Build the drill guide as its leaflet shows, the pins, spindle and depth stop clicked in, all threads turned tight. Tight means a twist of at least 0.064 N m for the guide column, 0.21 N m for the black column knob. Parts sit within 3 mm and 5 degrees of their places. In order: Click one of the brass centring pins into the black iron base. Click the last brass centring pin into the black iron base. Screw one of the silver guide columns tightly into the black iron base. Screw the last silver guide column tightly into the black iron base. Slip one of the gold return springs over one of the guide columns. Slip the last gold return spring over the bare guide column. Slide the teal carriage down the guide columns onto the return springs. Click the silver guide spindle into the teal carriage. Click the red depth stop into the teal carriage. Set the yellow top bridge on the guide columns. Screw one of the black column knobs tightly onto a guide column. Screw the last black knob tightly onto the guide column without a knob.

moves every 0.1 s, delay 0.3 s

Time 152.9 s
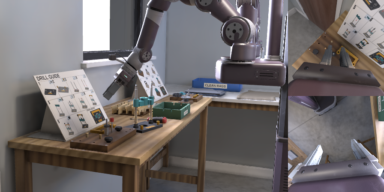C510 R641541726499600500418499557094e625431684 L464574612438578488482500598028e524467606

L502503499
hold
hold
hold
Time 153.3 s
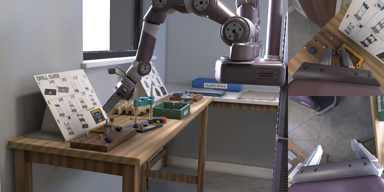C510 R641541726499600500418499557094e625431684 L464583612438578489482500598028e522473607

hold
L500499498
hold
hold
L500500499
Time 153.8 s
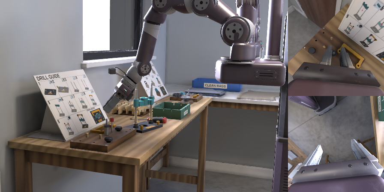C510 R641541726499600500418499557094e625431684 L464583612438578489483500598028e522473607

hold
hold
L500503498
L500508498
L500515497
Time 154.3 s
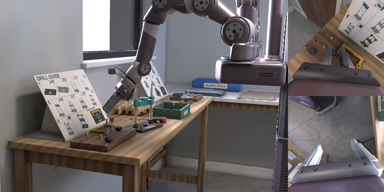C510 R641541726499600500418499557094e625431684 L464583612438578489483500598028e522473607

L499520497
L499521498
L500519499
L501512499
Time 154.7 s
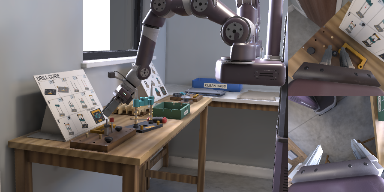C510 R641541726499600500418499557094e625431684 L464589611438578489482500598028e520479607

L501506499
hold
L501500499
L501500499500500500472
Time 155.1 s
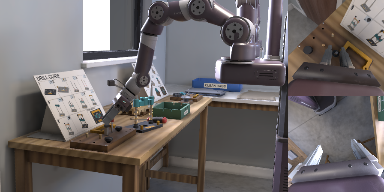C510 R641541726499600500418499557094e625431684 L463595611438578489482500598028e519484607

hold
hold
L501500499
L501500500501500500500
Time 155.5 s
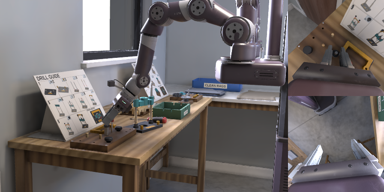C510 R641541726499600500418499557094e625431684 L463595611438578489482500598008e519484607

L501499500
L501497499
L500491499
L500485499
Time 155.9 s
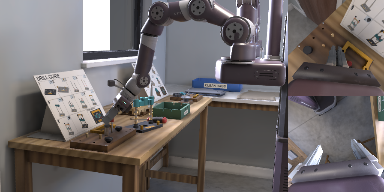C510 R641541726499600500418499557094e625431684 L463595611438577489482500598008e519484607

L501479499
L501478499
L501481499
L500487499
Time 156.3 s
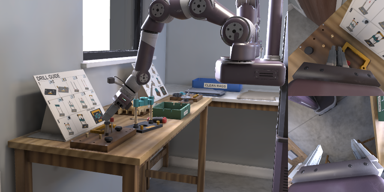C510 R641541726499600500418499557094e625431684 L463590611438578489483500598008e520479607

L500493499
hold
hold
L501491499
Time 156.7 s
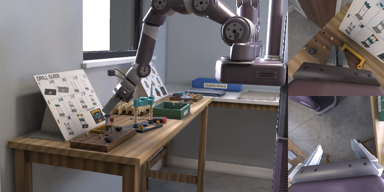C510 R641541726499600500418499557094e625431684 L463584611438578489482500598008e521474606

L501482500
L503469502
L506460505500501500500
L511456516499505500500
L517457527499508500500
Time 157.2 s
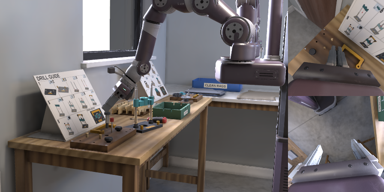C510 R641541726499600500418499557094e625431684 L464580611438578489482500598008e523468605

L523458536500510500500
L527460541500512500500
L528461542500512500500
L527461542500513500500
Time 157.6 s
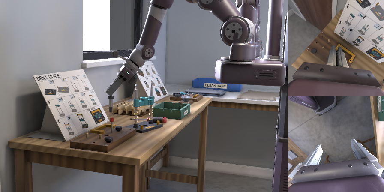C510 R641541726499600500418499557094e625431684 L469562620437578494491500600008e534453607

L527462543500513500500
L528465544501513500500
L530473547501514499500
L532483550500515499500
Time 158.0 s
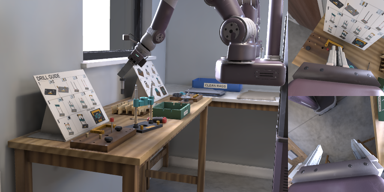C510 R641541726499600500418499557094e625431684 L480545638437577505509501600008e547442609

L533498551500515500500
L531512548501514500500
L524525537501511500500
L516532524501507500500
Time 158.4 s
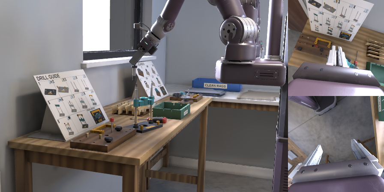C510 R641541726499600500418499557094e625431684 L492536659440578518529500596008e555439614

L508533511500504500500
L503528503
L501519500
L501511499
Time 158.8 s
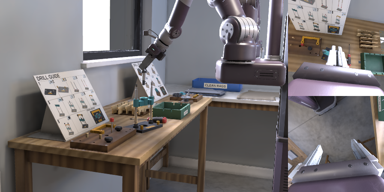C510 R641541726499600500418499557094e625431684 L501547673442578526541500591008e555448623

hold
hold
hold
L500501498
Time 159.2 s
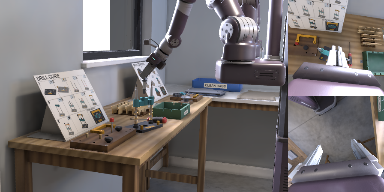C510 R641541726499600500418499557094e625431684 L501555674443578526542501591008e554452626

L499503497501500499500
L499505497
L500507497500500499500
L500508497
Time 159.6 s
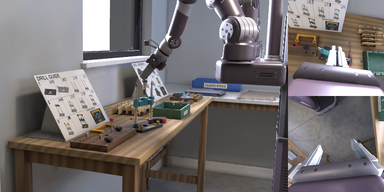C510 R641541726499600500418499557094e625431684 L501556673443578526542500591008e553452625

L500506498
L500505499
L501504498
L501503498
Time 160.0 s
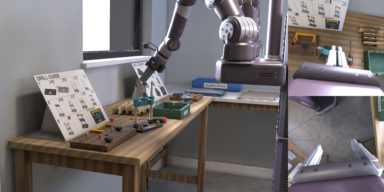C510 R641541726499600500418499557094e625431684 L501559673444578526542500591008e552454626

hold
L500500499
hold
hold
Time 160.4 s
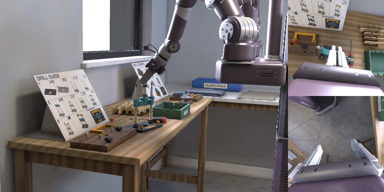C510 R641541726499600500418499557094e625431684 L501560673444578526542500591008e552455627

hold
L501502499
Re500501501 L501506499e497504506
L500513498
L500518498
L500519499
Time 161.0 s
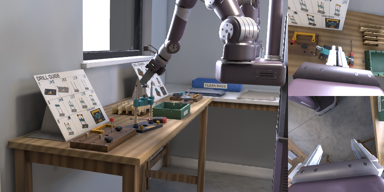C510 R641541726499600500418499557094e625431684 L501562673444578526542500591008e551456628

L500517499
L501514499
L501510498
L500507498
